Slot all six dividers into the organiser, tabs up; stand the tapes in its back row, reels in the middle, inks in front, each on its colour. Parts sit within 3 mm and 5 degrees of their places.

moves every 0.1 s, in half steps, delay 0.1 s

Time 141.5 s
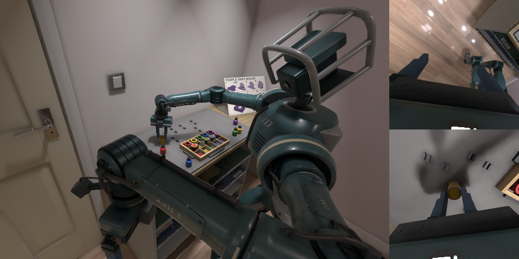C531 R466648471500600500600500493030e539585490 L479602305500600499527501596110e545553269

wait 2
R506488497500502500500
R516474497
R538448495500504500500
R564430490500506500500
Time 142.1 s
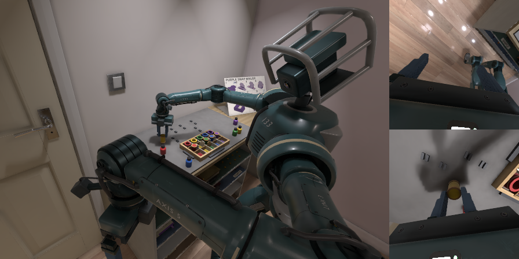C531 R469644471500600500600500492030e540584492 L479602305500600499527501596110e545553269

R586434487500506500500e553462565
R600450485499508499500
R604474484497510497500
R607490484499510496500
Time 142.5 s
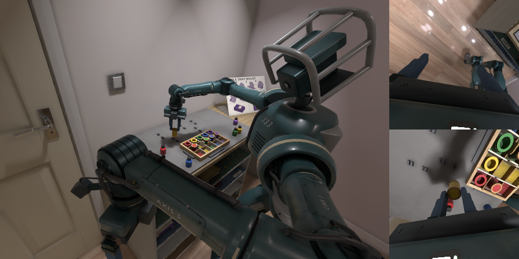C531 R487631468499600500599501486030e552577505 L479602305500600499527501596110e545553269

R607500484500508497500
R603500482500508500500
R594500485499508499500
R580502487499508499500
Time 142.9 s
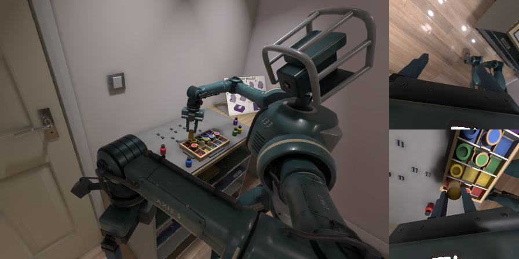C531 R510631465499600500598501480030e565577514 L479602305500600499527501596110e545553269

R557508492
R534514493499502499500
R516528497500502497500
R506538500
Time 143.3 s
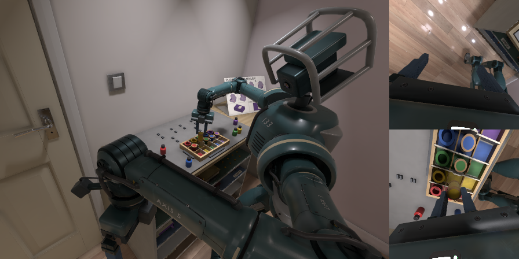C531 R521633463500600500597500477030e573578518 L479602305500600499527501596110e545553269

R500532500
R500520500
hold
hold
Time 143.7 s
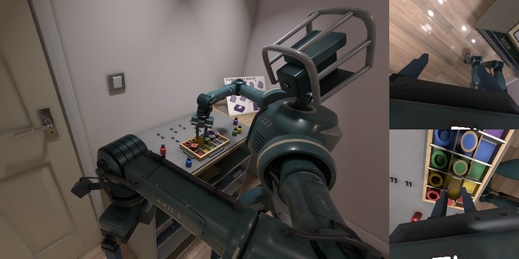C531 R521639463500600500597500476030e572581518 L479602305500600499527501596110e545553269

hold
R500506500
R500512500
R500522500e501504501
R499530499e496504498
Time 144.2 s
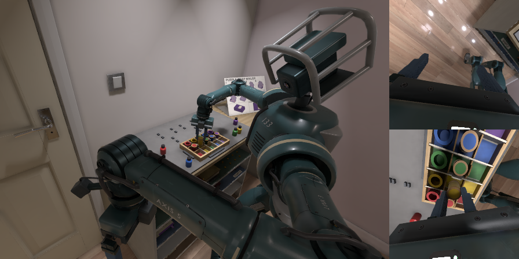C531 R521640463500600500597500476030e573581518 L479602305500600499527501596110e545553269

R499528499
R500520500
R500512500
R500506500500500500510
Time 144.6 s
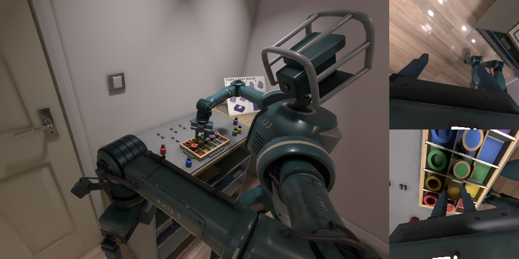C531 R521646463500600500597500476030e572583518 L479602305500600499527501596110e545554269

R500502500500500500507
hold
hold
hold
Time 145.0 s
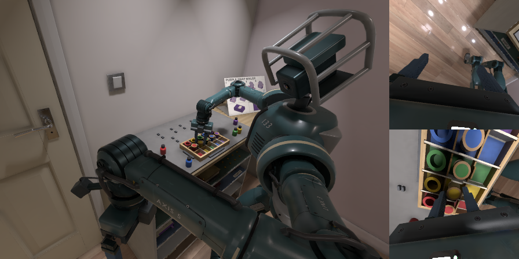C531 R521647463500600500597500476037e572583518 L479602305500600499527501596110e545554269

hold
R500488500
R500476500
R496474498
R485478495500500500497
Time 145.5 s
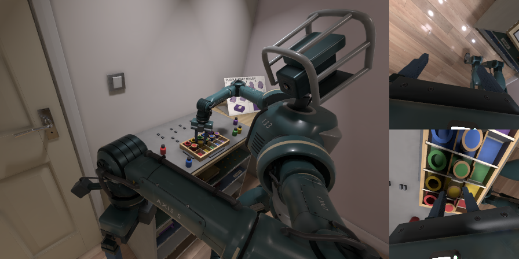C531 R521644463500600500597500476037e572582518 L479602305500600499527501596110e545554269

R462488488
R440496481
R419500476
R404500471
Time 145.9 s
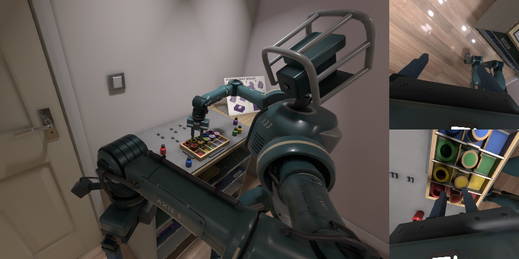C531 R513641460500600500597500476034e566581515 L479602305500600499527501596110e545554269

R398500471
R397500469500502503500
R400500469
R404500471
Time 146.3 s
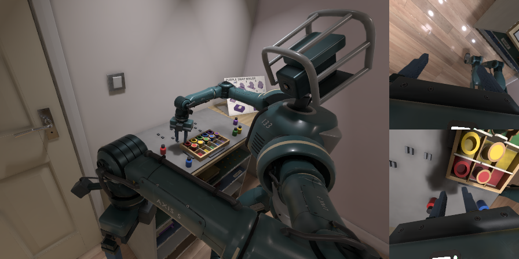C531 R492641454500600500597499476034e549582503 L479602305500600499527501596110e545554269

R416500476
R434500481
R461500490
R482500495
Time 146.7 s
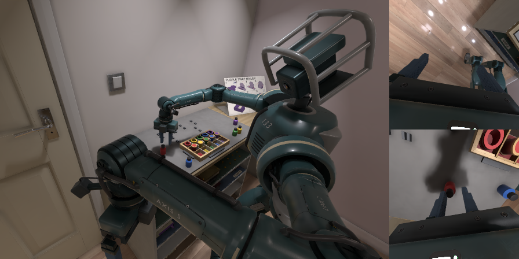C531 R474641448500600500597500475034e538582489 L479602305500600499527501596110e545554269

R493500498
hold
hold
R500506500
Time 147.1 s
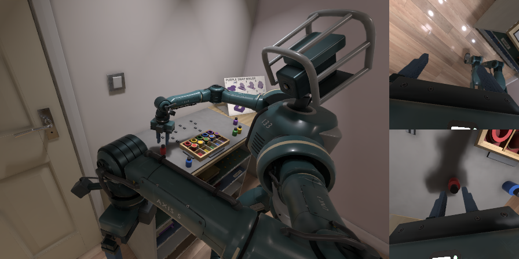C531 R472641448500600500597500476034e537583486 L479602305500600499527501596110e545554269

R499514499
R499522499
R500524500
R501518501
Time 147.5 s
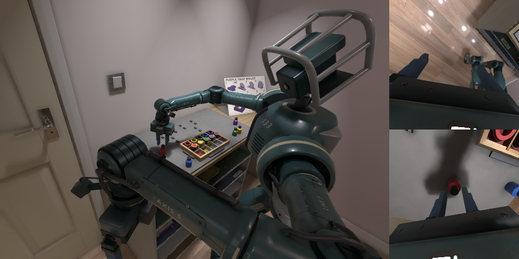C531 R471645447500600500597500475034e537584486 L479602305500600499527501596110e545554269

R500510500
hold
hold
R500500500500500500466
hold
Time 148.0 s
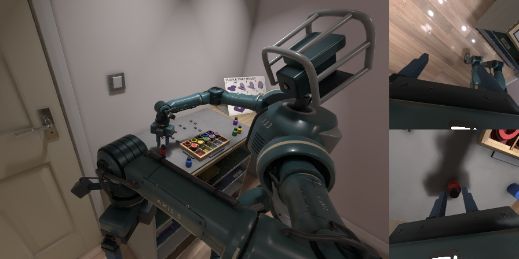C531 R471646447500600500597500475034e537585486 L479602305500600499527501596110e545554269

hold
hold
hold
hold
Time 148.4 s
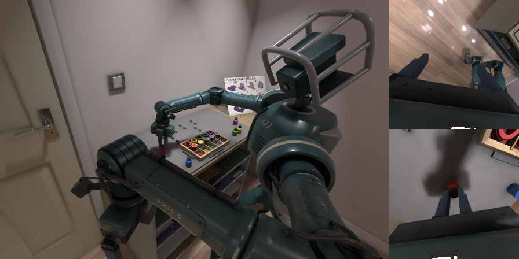C531 R471646447500600500597500475018e537585486 L479602305500600499527501596110e545554269

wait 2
R507488499
R517474498
R540448499
R564430499e529460547
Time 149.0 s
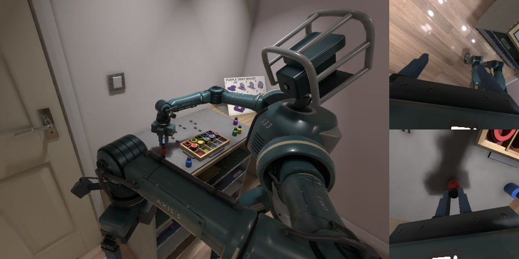C531 R473644447499600500597500476018e537584487 L479602305500600499527501596110e545554269

R585432496e541458554
R598450495
R605474497
R608490497
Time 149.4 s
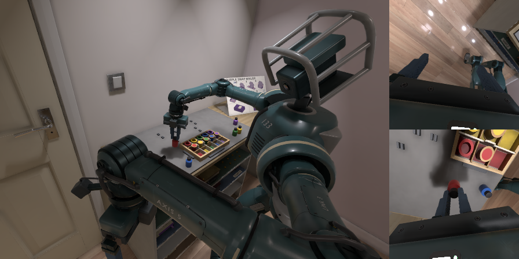C531 R490631447499600500597501476018e546576499 L479602305500600499527501596110e545554269

R604500495
R598502495500498497500
R582506496
R561514496
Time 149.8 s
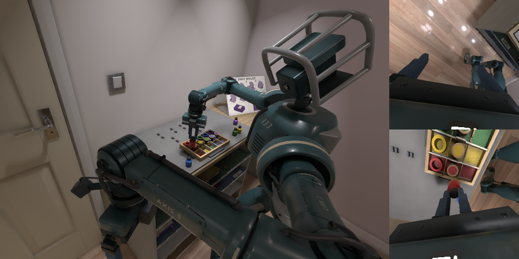C531 R512629446499600500597501476018e556576508 L479602305500600499527501596110e545554269

R537528499
R517538501
R506532500
R501520499
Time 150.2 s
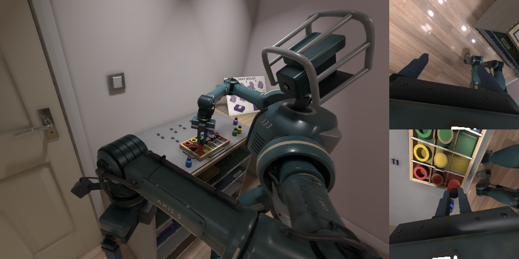C531 R521635446500600500597500476018e559579511 L479602305500600499527501596110e545554269

hold
hold
R500500500
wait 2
R500506500
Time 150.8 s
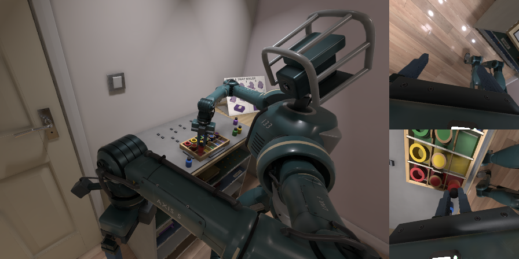C531 R521637446500600500597500476018e559580511 L479602305500600499527501596110e545554269

R500512500499500501500
R500522500
R500530500
R500528500
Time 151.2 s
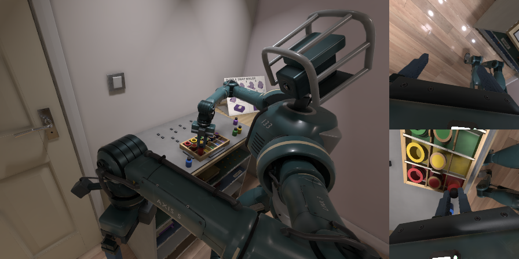C531 R521641446499600499597500476018e560582511 L479602305500600499527501596110e545554269

R500520500
R500512500
R500506500500500500510
R500502500500500500508
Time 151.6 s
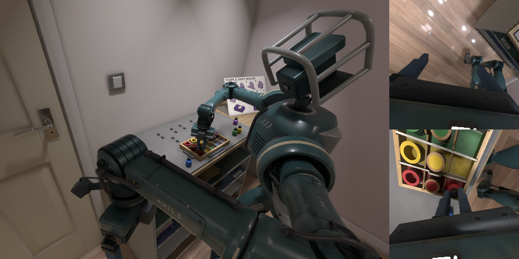C531 R521645446499600499597500476018e560584511 L479602305500600499527501596110e545554269

hold
hold
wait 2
R500488500
R500474500
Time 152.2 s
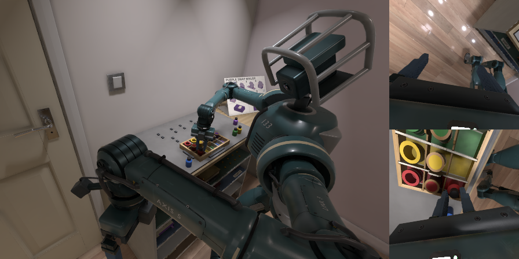C531 R521645446499600499597500476026e560584511 L479602305500600499527501596110e545554269

R499470499
R497476497500500500508
R488486484e482486489
R475496469
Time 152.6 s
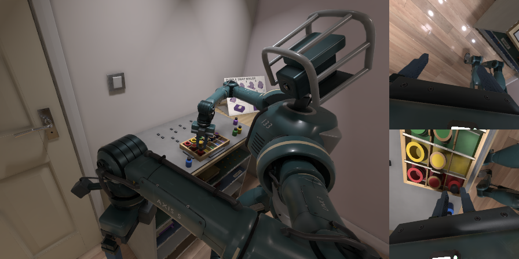C531 R521640445499600499597501476031e560582511 L479602305500600499527501596110e545554269

R459500448501502499500
R448500434
R451502434
R457502444
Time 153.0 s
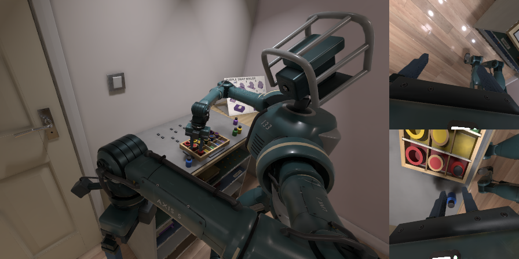C531 R513639435500600500597500476034e549581502 L479602305500600499527501596110e545554269

R472508466
R485512484
R496510496
hold
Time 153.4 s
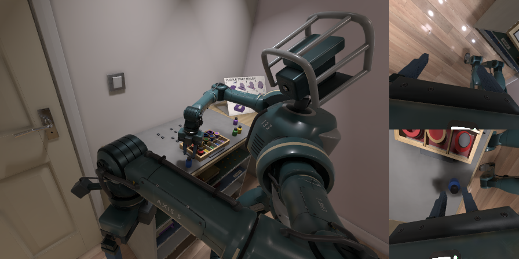C531 R507641427500600500597500475034e541582494 L479602305500600499527501596110e545554269

hold
hold
R500506497e497494497 Le500492497
R500512497
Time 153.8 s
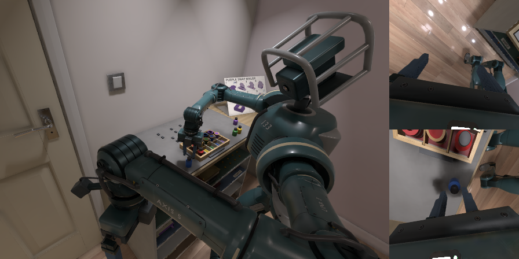C531 R507641426500600500597500475034e541582494 L479602305500600499527501596110e545554269

R501520499
R501526501
R500518500
R500508500
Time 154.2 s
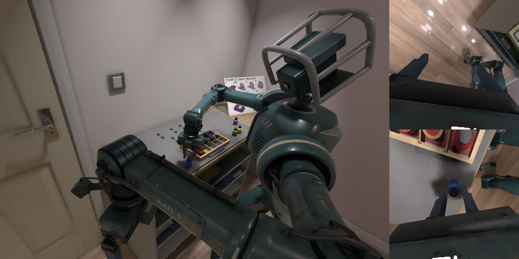C531 R507646426500600500597500475034e541583493 L479602305500600499527501596110e545553269

R500502500
hold
R500500500500502500466
hold
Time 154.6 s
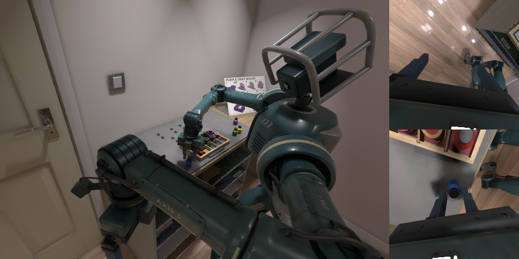C531 R507646426500600500597500475033e541584493 L479602305500600499527501596110e545553269

R500500500
hold
hold
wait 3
R500490500
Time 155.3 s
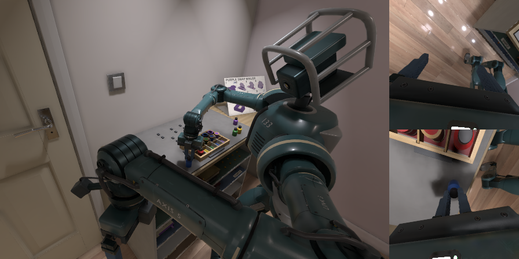C531 R507646426500600500597500475018e541584493 L479602305500600499527501596110e545553269

R503474503
R511448512
R523428525
R539428546
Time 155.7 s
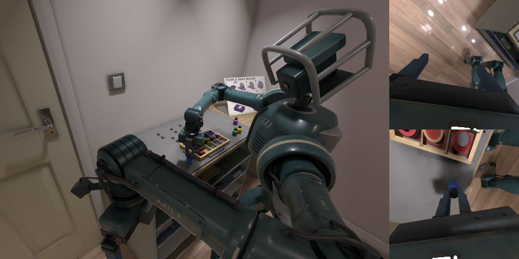C531 R508640427500600500597500475018e542581495 L479602305500600499527501596110e545553269

R555440564501498499500
R566464573
R570486577
R570498580499500499500
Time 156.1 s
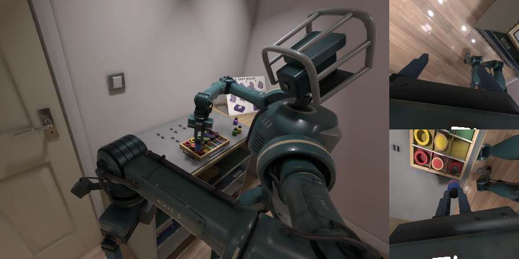C531 R519628440499600500597501476018e554575507 L479602305500600499527501596110e545553269

R570500580
R571502579
R568504576
R563514570
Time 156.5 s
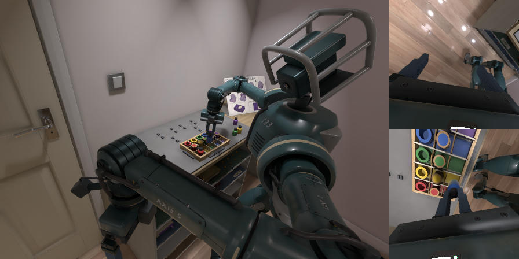C531 R534627457499600499597500476018e577576520 L479602305500600499527501596110e545553269

R554526559
R539538543501498499500
R523542528
R511532515
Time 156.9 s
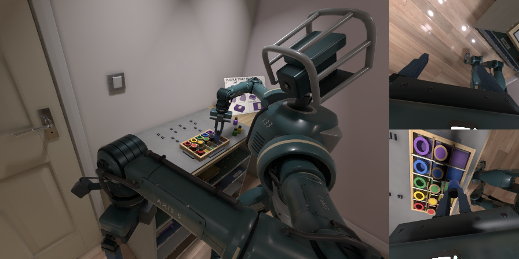C531 R545633470500600500597500476018e598579524 L479602305500600499527501596110e545553269

R504518504
R500508500
hold
hold
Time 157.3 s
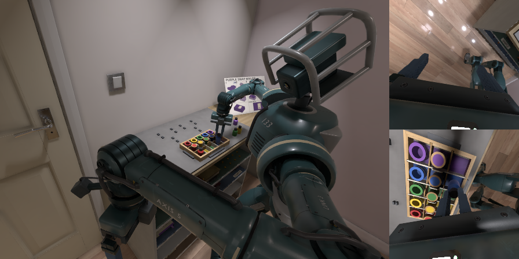C531 R547638472500600500597500477018e601580525 L479602305500600499527501596110e545553269

hold
R500504500
R499512501
R499520501
R500526500
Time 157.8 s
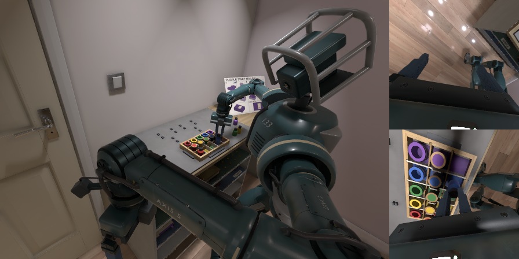C531 R547639472500600500597500476018e601580525 L479602305500600499527501596110e545553269

R501526499
R500520500e499496501
R500512500e501498501
R500504500500500500510
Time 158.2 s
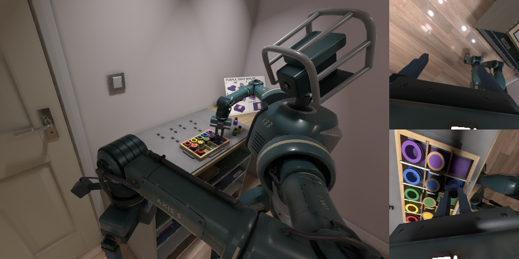C531 R547644472500600500597500476018e600581525 L479602305500600499527501596110e545553269

R501502501499500499508
R500500500
hold
hold
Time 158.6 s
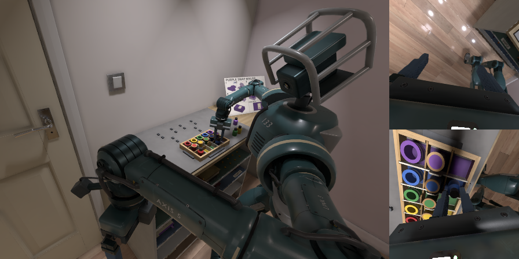C531 R547645472500600499597499476026e600581525 L479602305500600499527501596110e545553269

hold
R500488500
R500478500
R503474503
R508476509500500500508
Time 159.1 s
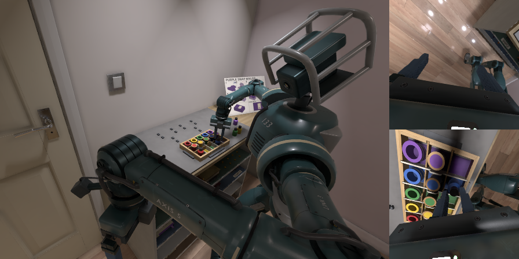C531 R547642472500600499597499476026e601581525 L479602305500600499527501596110e545553269

R520486525
R535496544
R548500562
R560500572500502500500
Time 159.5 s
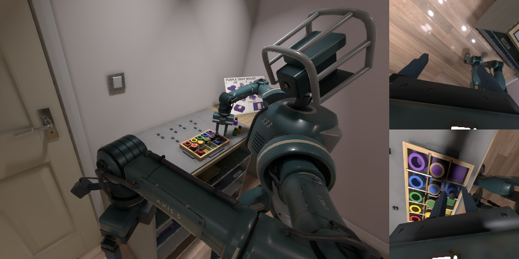C531 R551639477500600499597499476034e610579524 L479602305500600499527501596110e545553269

R567500577
R570500574e618494458
R569500570e607498452
R565500566
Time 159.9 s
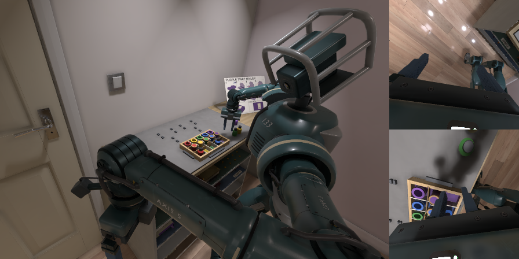C531 R565639494500600499597500476034e636577518 L479602305500600499527501596110e545553269

R555502555501502501500
R546504542
R528508525
R512512513
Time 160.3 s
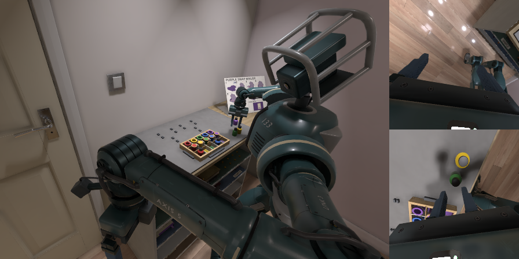C531 R577639506499600500597501475034e652576507 L479602305500600499527501596110e545553269

R504510504
hold
hold
hold
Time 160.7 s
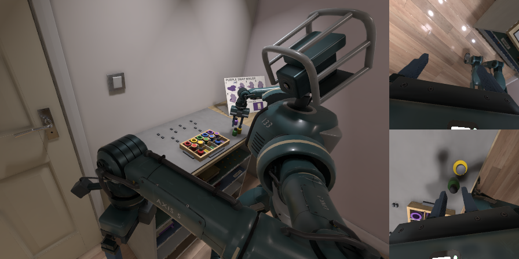C531 R579641507500600500597500475034e654576506 L479602305500600499527501596110e545553269

R499506501
R499514501
R500520500
R500522500
